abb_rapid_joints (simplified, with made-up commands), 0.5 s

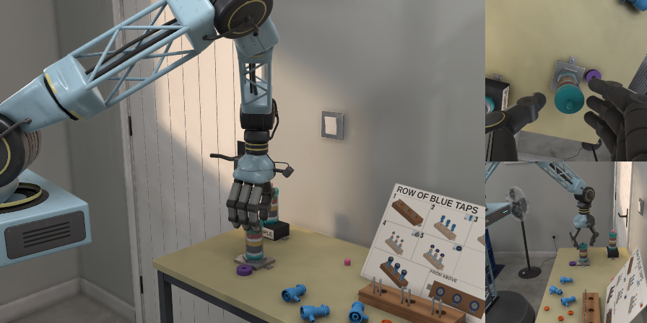R joints 34 57 53 106 -58 51 -152, 696 45 857, -4 1 -100, -94 -35 3, 64, tips 0 -44 176, 30 42 178, 0 43 178, -30 42 178. Torso joints 522. Camera -224 -1079 1387, 60 76 -25, 78 -62 -2
MoveAbsJ [34.1,57.2,52.8,106.1,-57.8,51.2,-152.2], v10, fine, tool0;
g_MoveTo 63.5;
Set_thumb [0.0,-44.0,175.8];
Set_index [30.3,42.1,178.1];
Set_middle [0.0,42.9,178.2];
Set_ring [-30.3,42.4,177.9];
Set_torso [522.4];

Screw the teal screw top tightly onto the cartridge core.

MoveAbsJ [34.2,57.1,52.8,106.0,-57.8,51.2,-152.3], v10, fine, tool0;
g_MoveTo 36.6;
Set_thumb [0.0,-29.1,175.9];
Set_index [30.3,26.7,178.2];
Set_middle [0.0,28.4,178.2];
Set_ring [-30.3,28.1,178.0];
